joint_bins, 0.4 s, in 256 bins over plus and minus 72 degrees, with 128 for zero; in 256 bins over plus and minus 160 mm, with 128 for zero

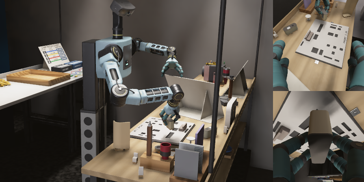R joints 29 46 -38 97 -99 92 -3, 413 -190 89, -22 43 -88, -82 -57 -7, 21, tips 19 -18 131, 19 20 131, -19 19 131, -19 -19 130. L joints 108 104 -116 123 -42 61 -167, 364 243 274, 16 -84 -53, -98 -18 0, 112, tips 19 66 131, 19 -66 131, -19 -66 131, -19 66 131. Torso joints 793. Base. Camera 680 -2048 743, -23 94 -25, 97 24 2

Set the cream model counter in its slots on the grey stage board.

125 127 115 142 121 138 103 15 128 128 128 128 128 128 128 128 128 128 128 128 128 128 128 128 128 128 128 255 128 128 128 128 128 128 128 128 128 128 128 128 127 128 128 128
